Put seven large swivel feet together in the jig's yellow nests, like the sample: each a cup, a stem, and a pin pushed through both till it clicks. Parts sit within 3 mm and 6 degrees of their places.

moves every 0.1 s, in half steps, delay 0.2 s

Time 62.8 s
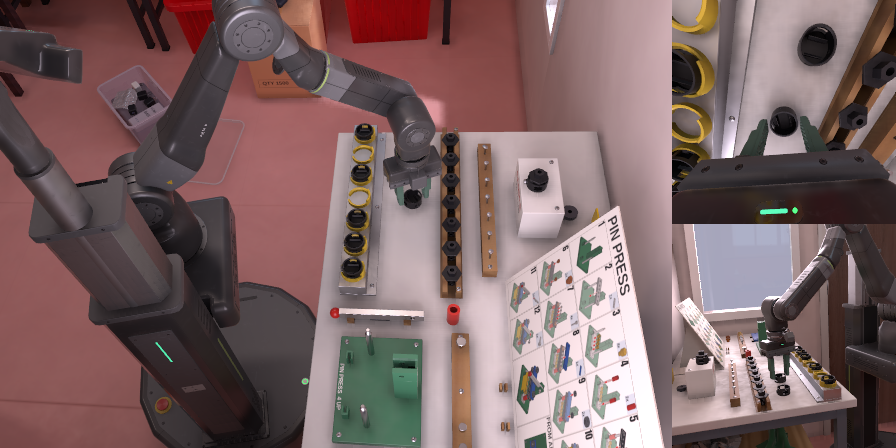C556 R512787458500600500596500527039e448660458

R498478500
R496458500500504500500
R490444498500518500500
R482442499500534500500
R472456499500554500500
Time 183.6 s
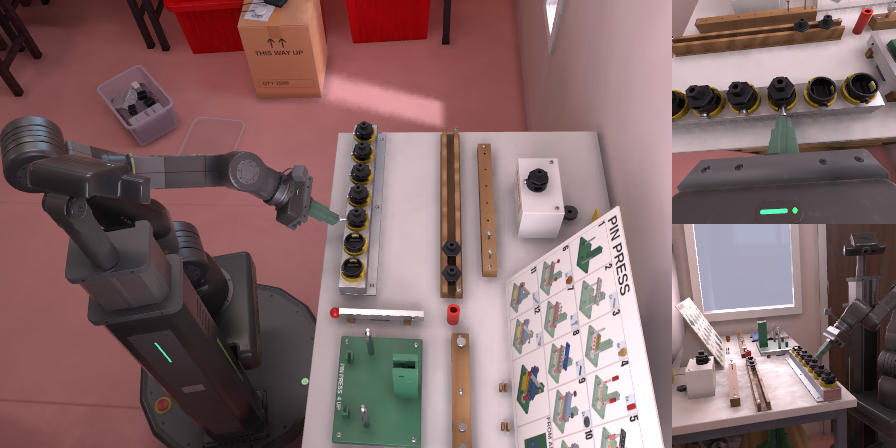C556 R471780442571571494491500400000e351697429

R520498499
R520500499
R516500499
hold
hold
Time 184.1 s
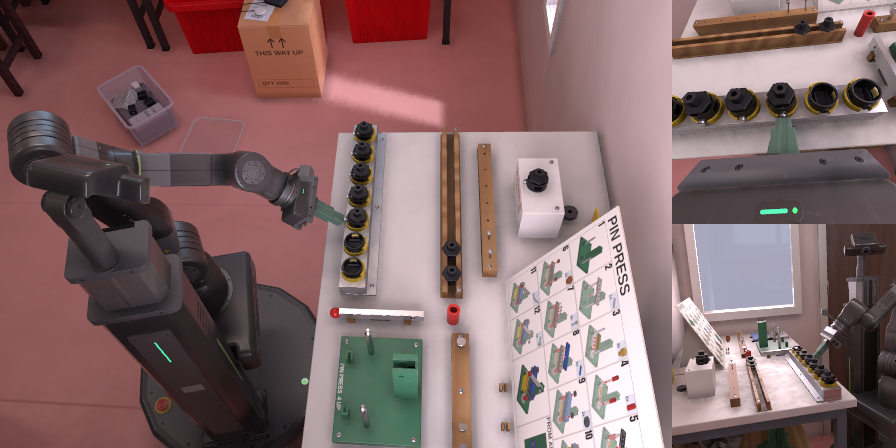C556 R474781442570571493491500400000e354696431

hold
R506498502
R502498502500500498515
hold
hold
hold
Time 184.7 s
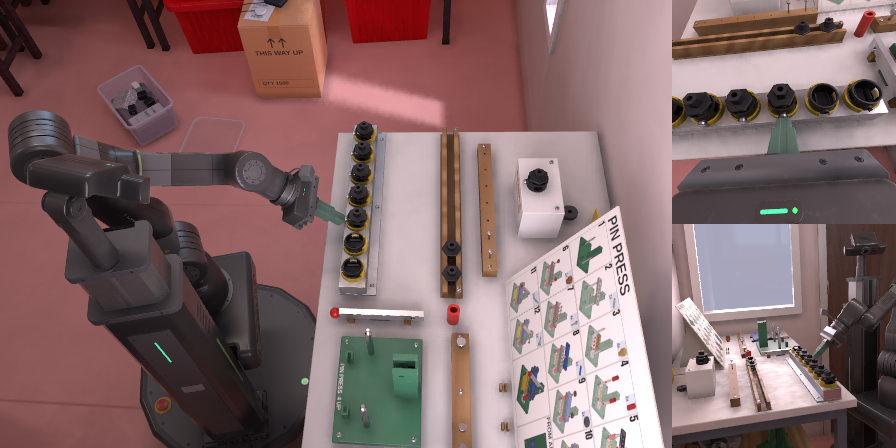C556 R474780442570571493491500400000e353696431

hold
hold
hold
R500500500
R500500500500500500485
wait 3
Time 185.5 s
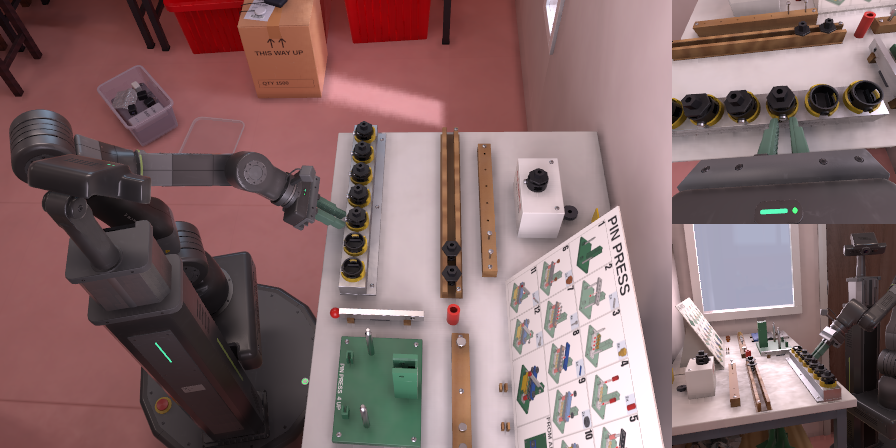C556 R474780442571571494491500400015e354696431

hold
hold
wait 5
R498500502
R496500502
hold
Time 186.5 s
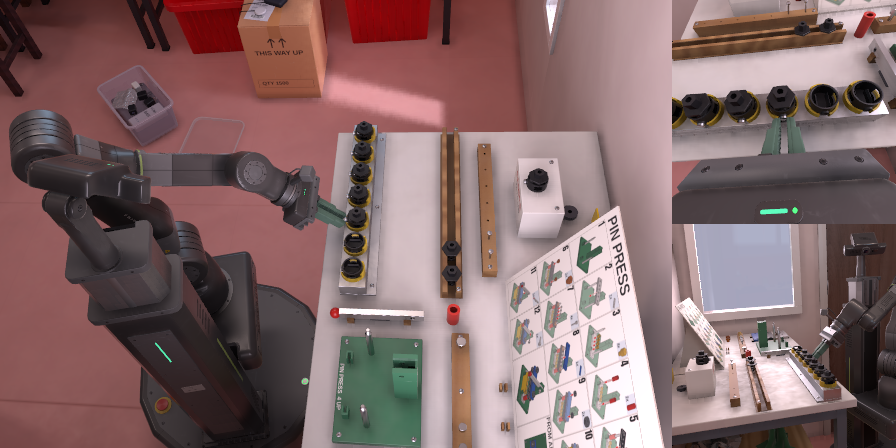C556 R474780442571571494491500400009e354696431

hold
R498500500500498500510
R498500500500498500507
hold
R498500502
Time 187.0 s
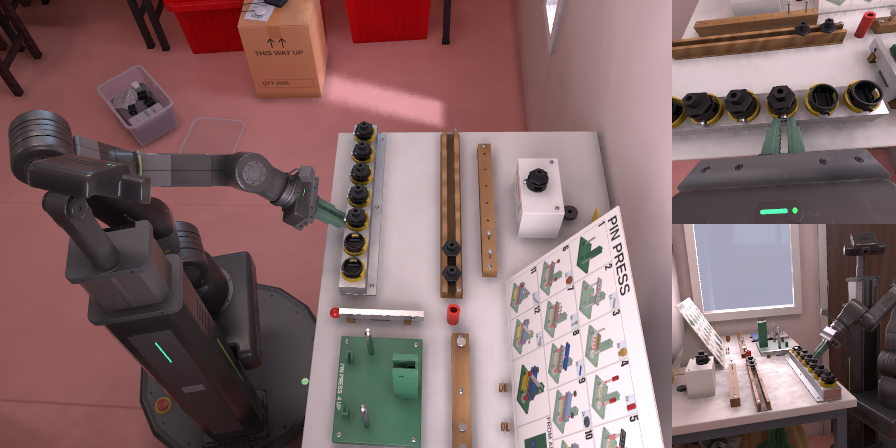C556 R474780442571570494491500400009e353696431

hold
hold
R498496502
R486488502
R476476503
R482450501
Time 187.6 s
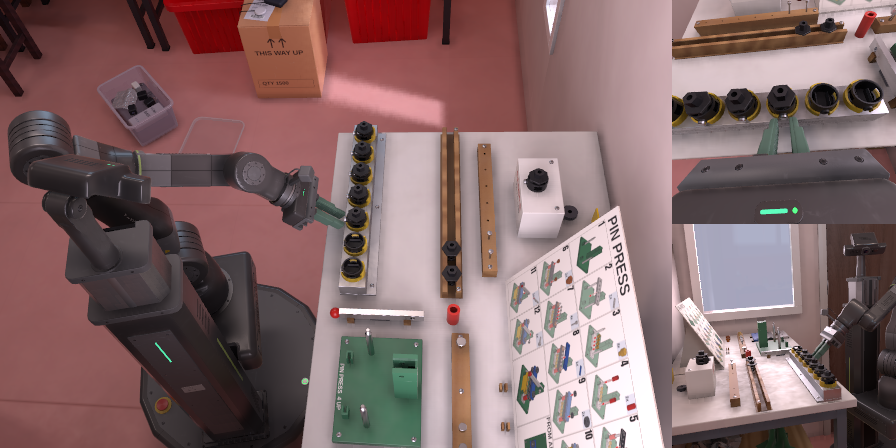C556 R473780442571570494491500400016e351697430

R498432498500502504515
R524438493500500512500
R550458486501500520500
R577484475501500530500
R597504469503500536500
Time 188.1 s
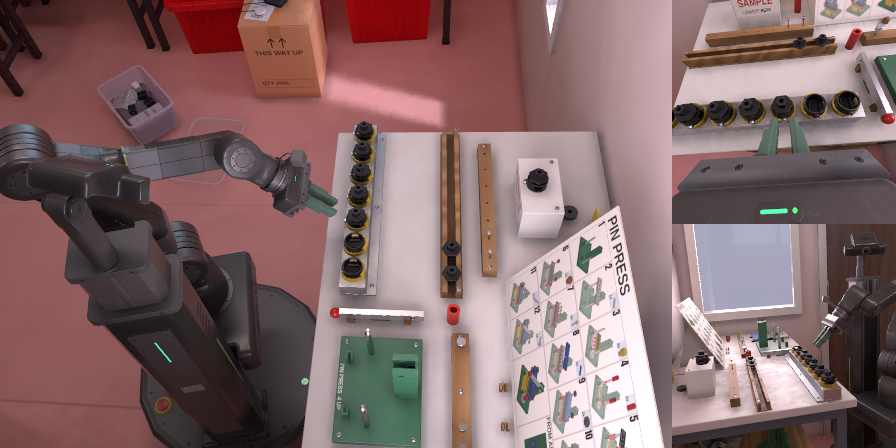C556 R474766441567574494491500400017e350697430

R607516464503500540500
R607520462503500540500
R605522462503500540500
R603520464503502540500
R603520464503502540500
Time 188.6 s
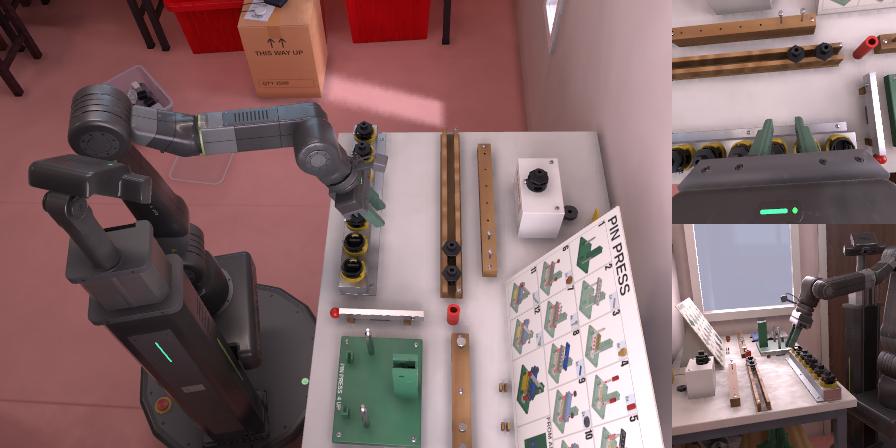C556 R500769432537593497492500400031e394694441

R599520467503500536500
R581522471503500530500
R559522480501500524500
R534522489500500512500
R514520498500500504500
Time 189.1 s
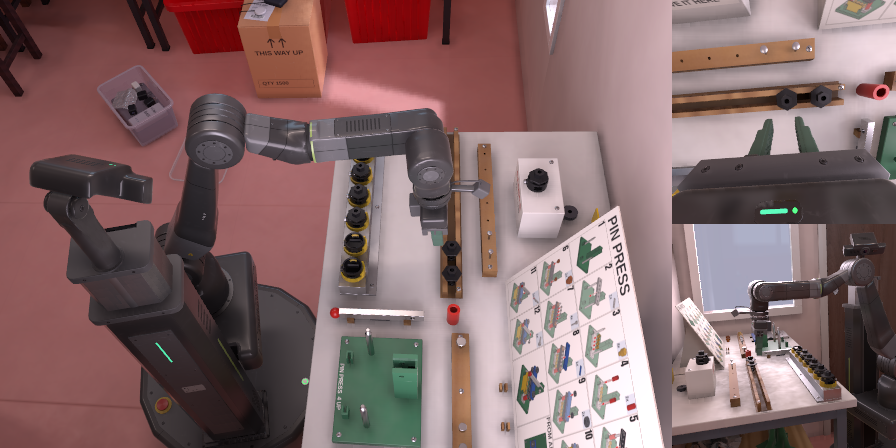C556 R526775424504600500491500400031e435708440

R502508500
hold
hold
hold
hold
hold
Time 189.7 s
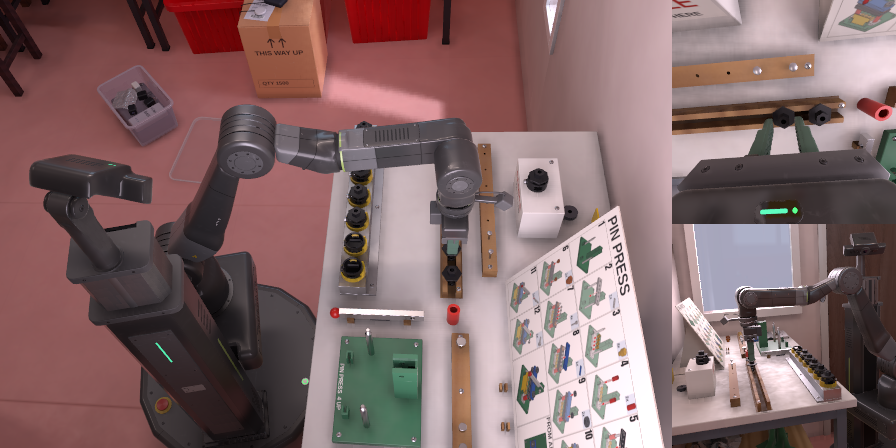C556 R529778423500600500491500400031e438711440

R496498502
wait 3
R498510502
R498520502
R498516502
R498506500500500500469
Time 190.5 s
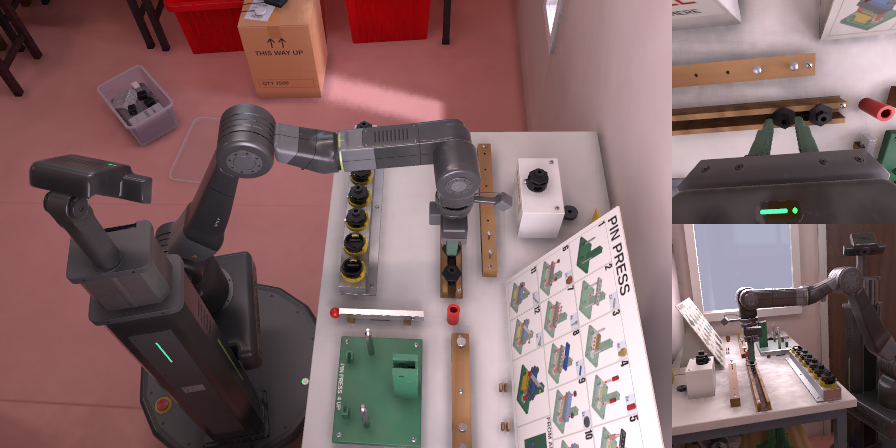C556 R529781423500600500491500400031e438711440

hold
hold
hold
R498496502
R498478502
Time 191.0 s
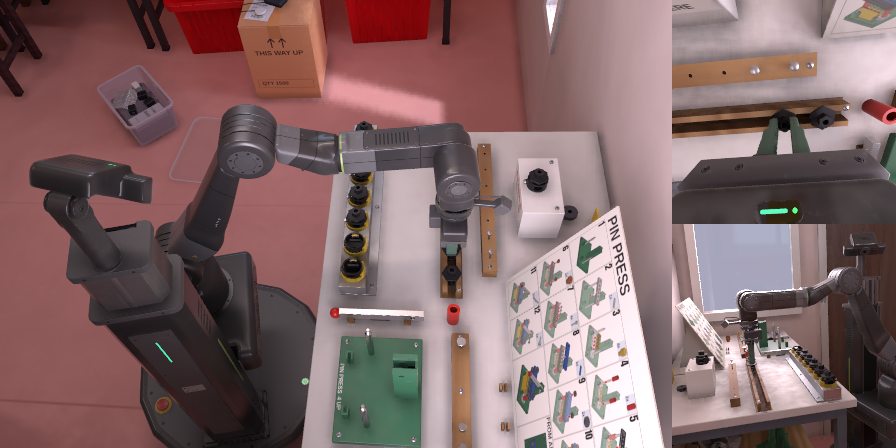C556 R529782423500600500491500400017e438711440

R496460502500502500500
R488454502500508500500
R478458503500518500500
R458466505500536500500
R442472506500552500500
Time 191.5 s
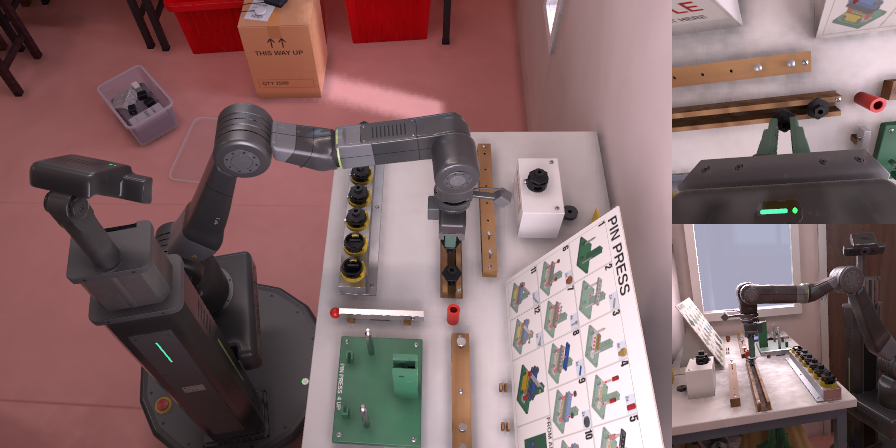C556 R527773423500600500484500401017e435709440

R430476506500562500500
R424480507500568500500
R422482509500572500500
R420480509500572500500
R420480509500572502500
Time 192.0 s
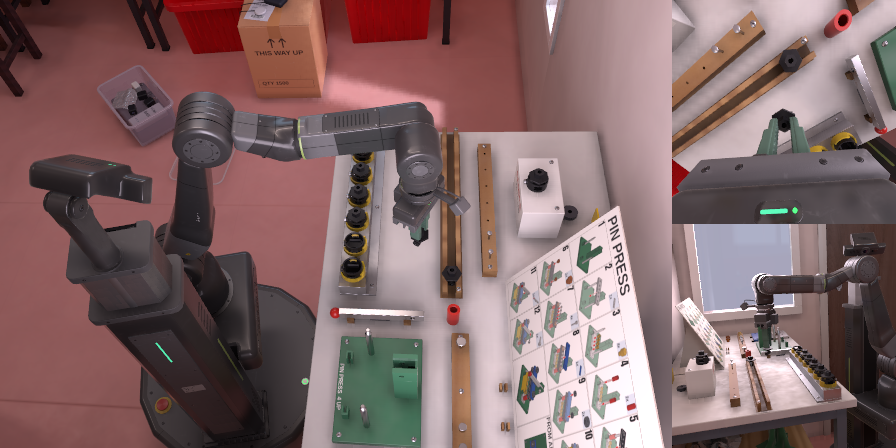C556 R507767425501600500428500431017e417700440

R420480507500572502500
R422482507500572500500
R424486507500570500500
R432496506500562500500
R446510506500550502500
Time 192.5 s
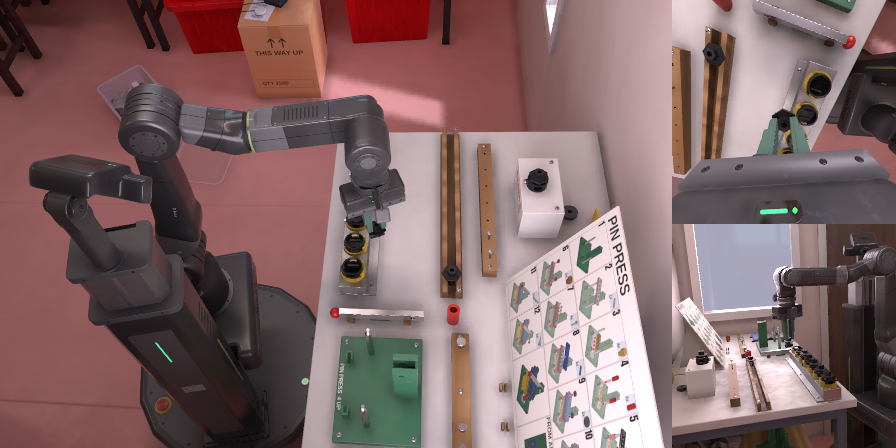C556 R488763426500600500401500484017e396694440

R466520505500530502500
R486524502500512500500
R496514502
R498504500
hold
